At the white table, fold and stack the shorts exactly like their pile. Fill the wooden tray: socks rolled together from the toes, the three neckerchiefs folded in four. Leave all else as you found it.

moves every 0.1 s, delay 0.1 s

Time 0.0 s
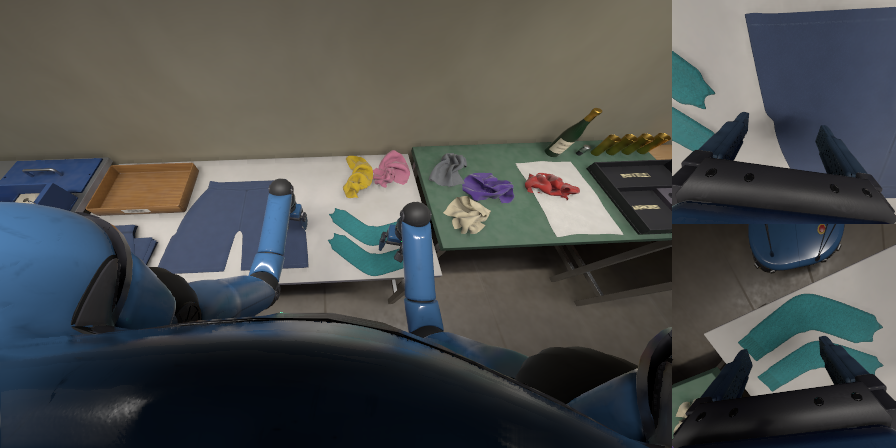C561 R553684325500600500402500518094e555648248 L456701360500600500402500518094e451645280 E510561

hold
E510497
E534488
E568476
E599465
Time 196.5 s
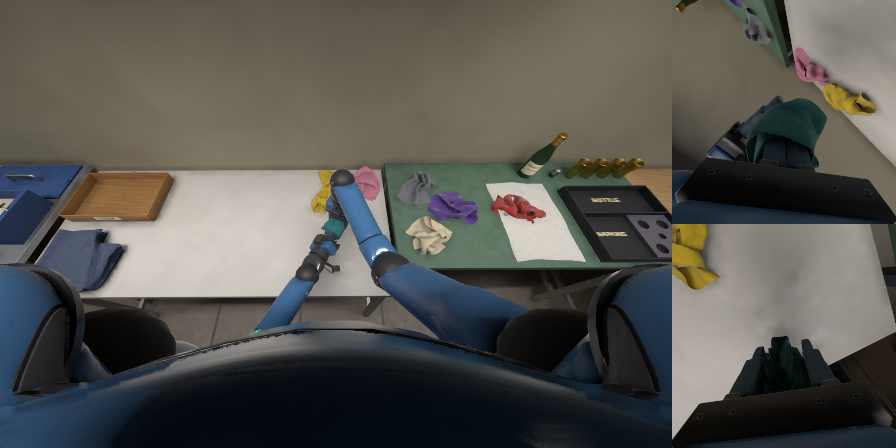C560 R503693359496599490591499458048e535633291 L502687355542516589425561525006e443649236 E500560

L499499497
L499499497
L499499497
R500500500500500500497 L499499497
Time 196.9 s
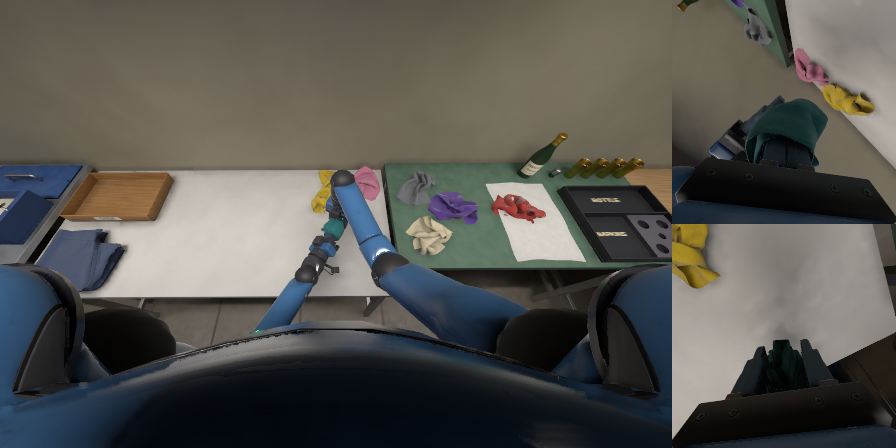C560 R503693359495599490591500458046e535634291 L501687353542515589425562525006e442649234 E500560

L499499497
R500499500500500500497
hold
R501500500500500500497
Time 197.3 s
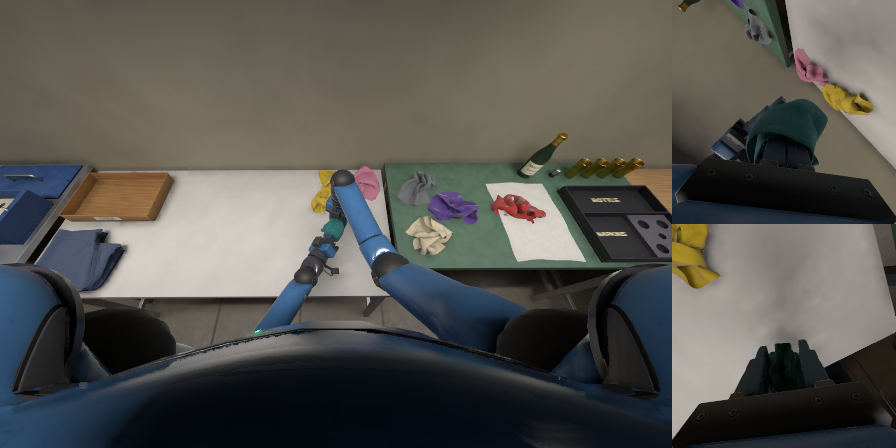C560 R503693359495599490591500458040e535634291 L501687353542515589425562525006e442649234 E500560

R501500500
R500500500500500499497
hold
R500499499500500500497
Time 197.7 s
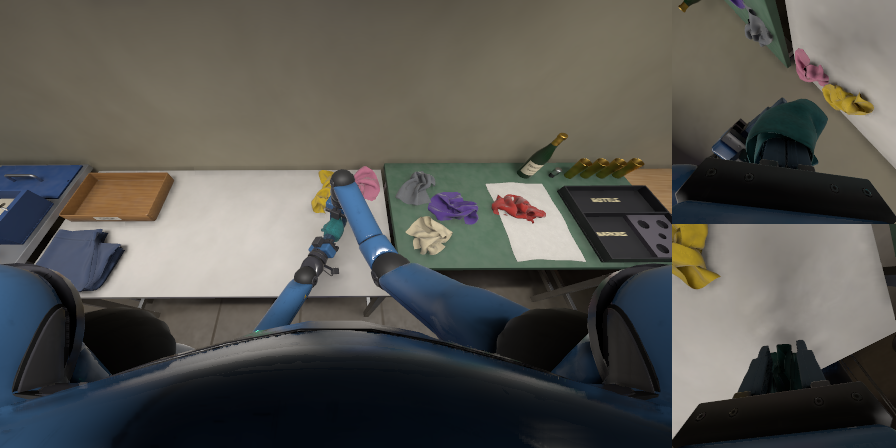C560 R503693359496599490591499458035e535633291 L501687353542515589425562525006e442649234 E500560

hold
R500500500500500500497
hold
R500500500500500500497
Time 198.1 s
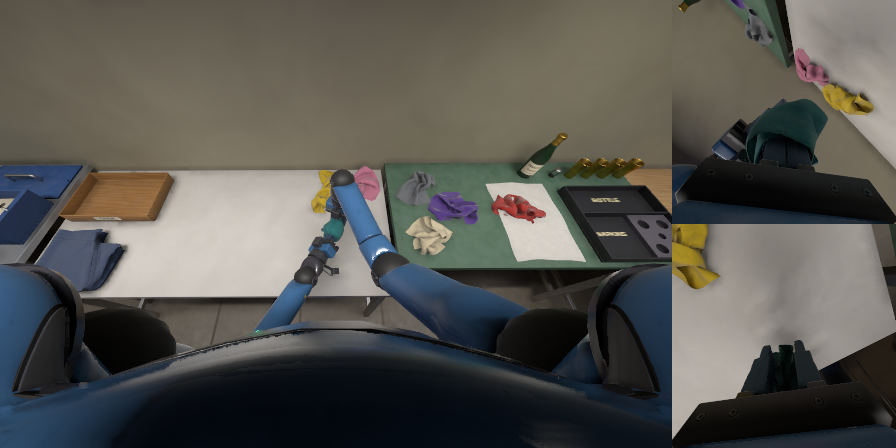C560 R503693359496599490591500458030e535633291 L501687353542515589425562525006e442649234 E500560

hold
R500500499500500500497
L500499500500500500507
R500499499500500500497
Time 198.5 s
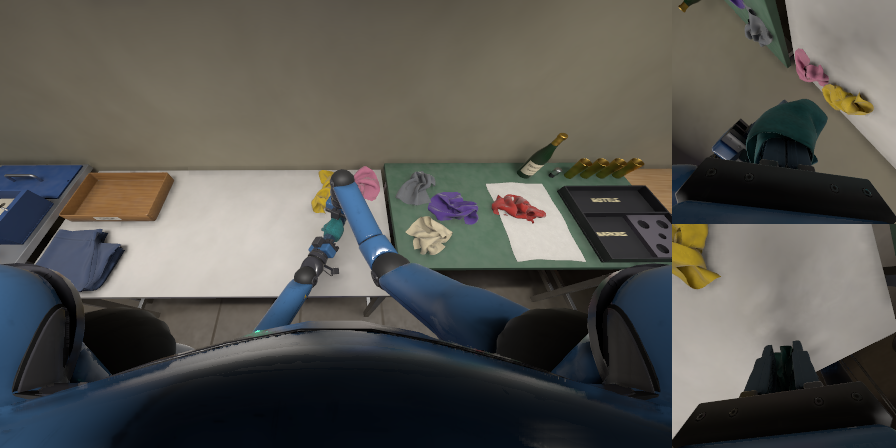C560 R503693359496599490591500458025e535633291 L501686353542515589425562525006e442649234 E500560

L500500500500500500510
R500500500500500500497
L499500500500500500505
R501500500500500500497
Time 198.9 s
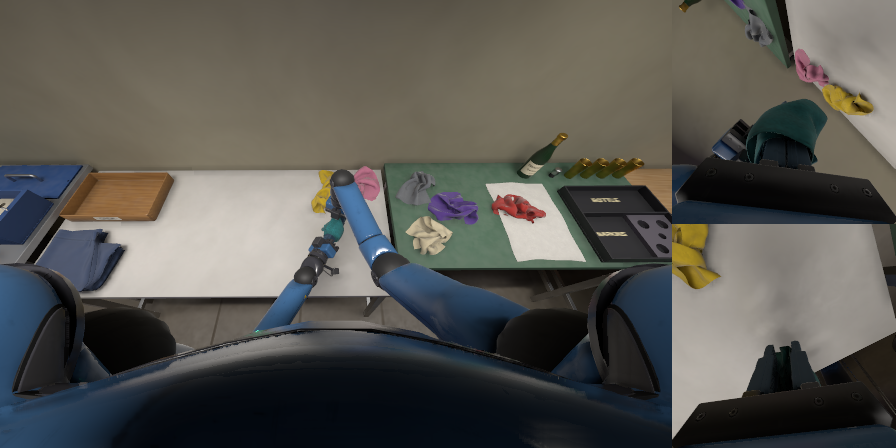C560 R503693359496599490591500458021e535633291 L501687352542515589425562525008e442649234 E500560

hold
R500499499500500500497
L500499499
R500500500500500500497 L499499497
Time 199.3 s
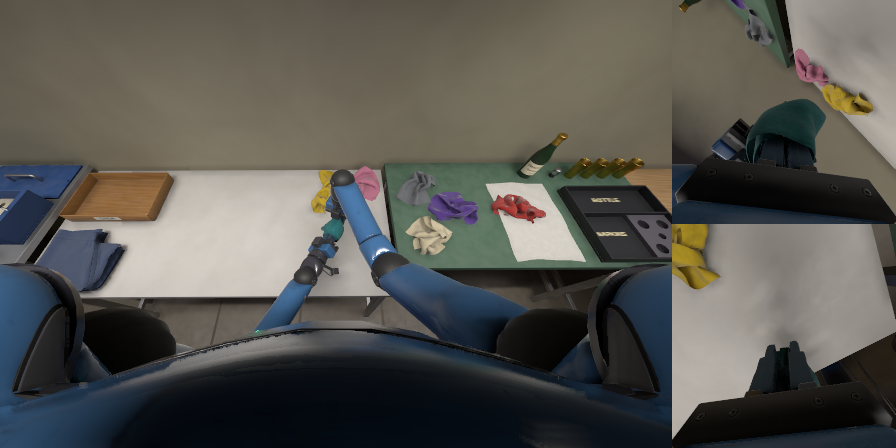C560 R503693359496599490591500458018e535634291 L501686352542515589425562525010e442649233 E500560

L498499495
L497499495
L497499494
R500499500500500500497 L497499493
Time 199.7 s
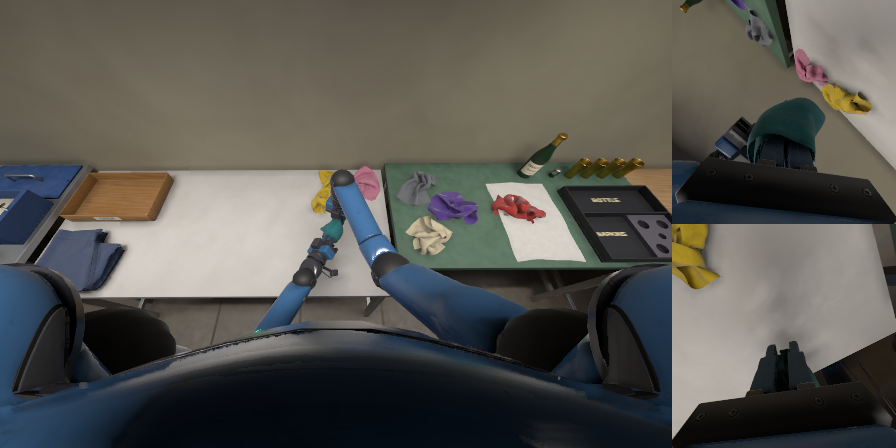C560 R503693359496599490591500458016e535633291 L500686350542515589425562525010e441649231 E500560

L497499493
R500500500500500500497 L497499494
L498498494
R500499500500500500497 L498499494
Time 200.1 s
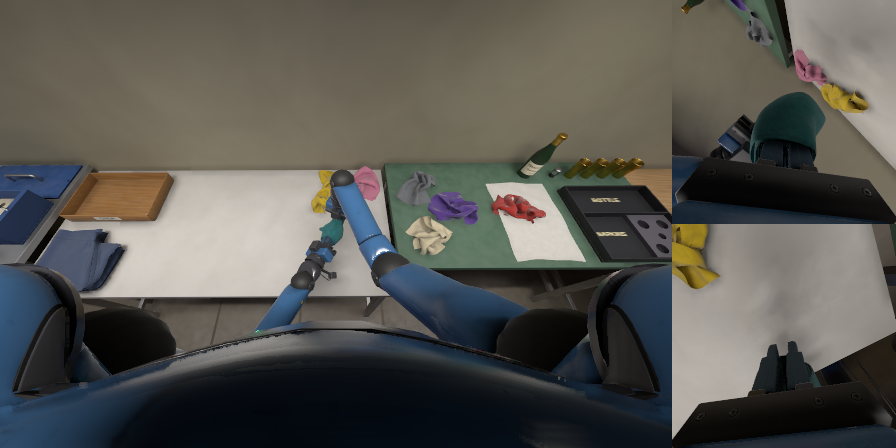C560 R503693359496599490591500458012e535633291 L498686348542515589425562525011e439648229 E500560

R500499500 L497499494
R500500500500500500497 L497498494
L498498495
R500500500500500500497
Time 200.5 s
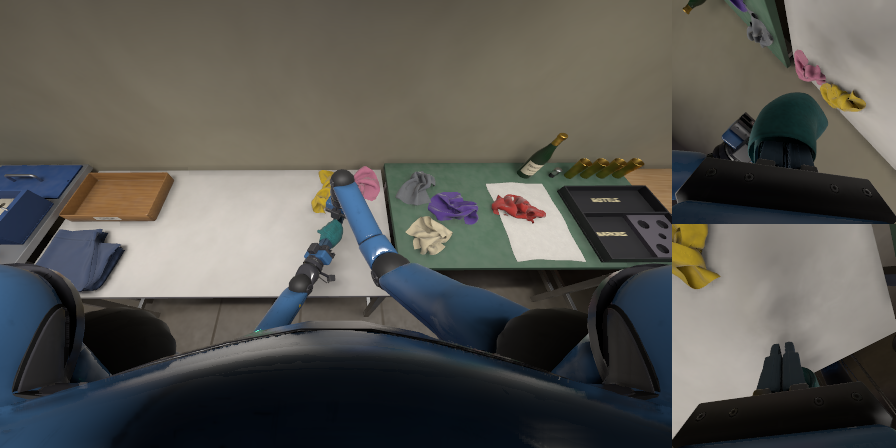C560 R503693359496599490591500458006e535633291 L497685345542515589425562525011e438648227 E500560

hold
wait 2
R500499500500500500520
hold
hold
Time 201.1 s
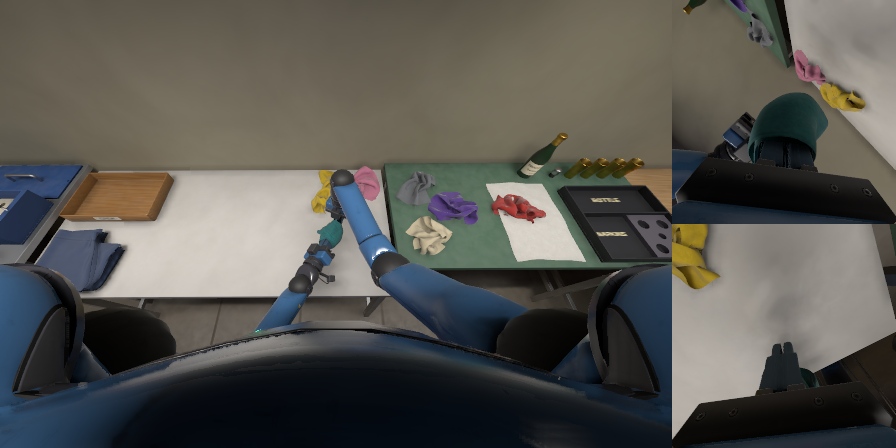C560 R503693359496599490591500458003e535633291 L497685345542515589425562525011e438648227 E500560

hold
hold
hold
R500500499500500500522
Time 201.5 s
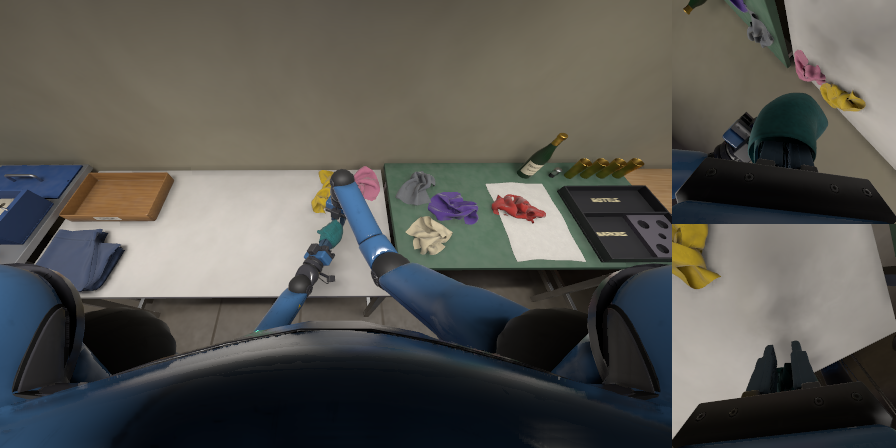C560 R503693359496599490591500458023e535633291 L497685345542515589425562525011e438648227 E500560

hold
hold
hold
R501500500500500500523 L500500500500500500504
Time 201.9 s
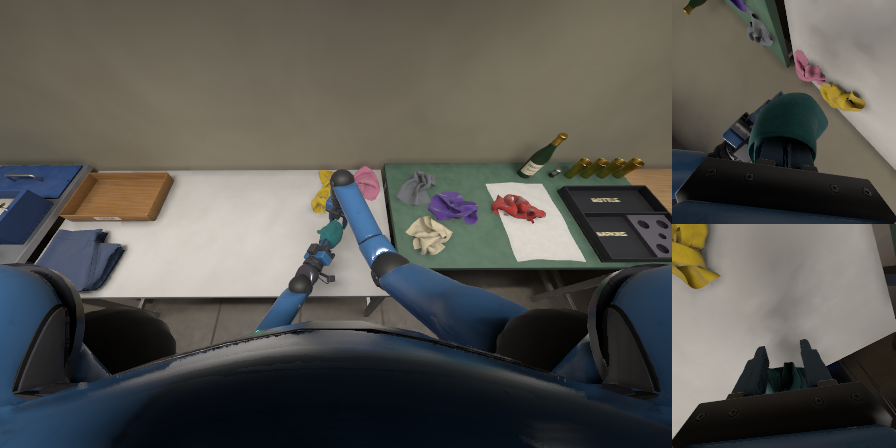C560 R503693359496599490591500458045e535633291 L497685345542515589425562525011e438648227 E500560

hold
R500500500
hold
R500499500500500500522 L500499499500500500504
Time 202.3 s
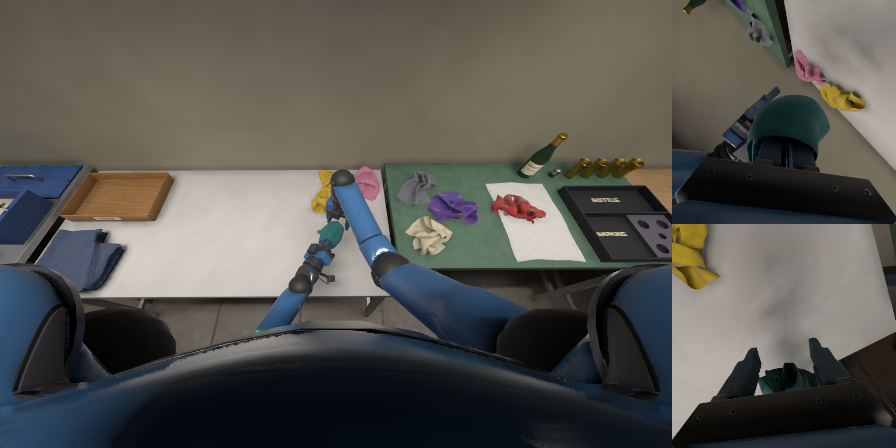C560 R503693359496599490591500458068e535633291 L497685345542515589425562525014e438648227 E500560

hold
hold
hold
L500500500500500500504
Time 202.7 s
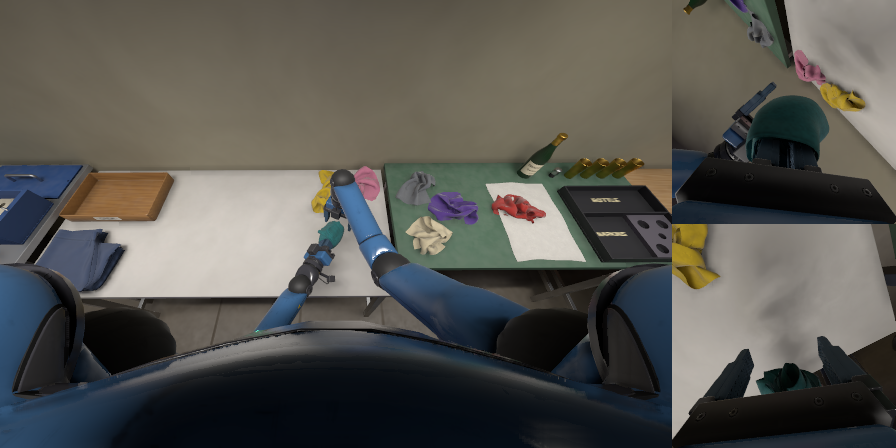C560 R503693359496599490591500458090e535633291 L497685345542515589425562525016e438648226 E500560

hold
L501500501
L502500504
L502500505
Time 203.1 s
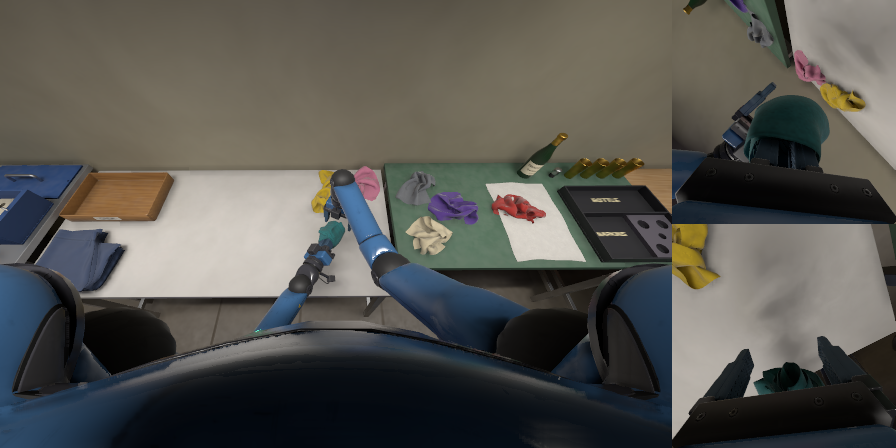C560 R503693359496599490591500458090e535633291 L498685346542515589425562525018e438648227 E500560

L502501506
L503501506
L503500505
L502501505
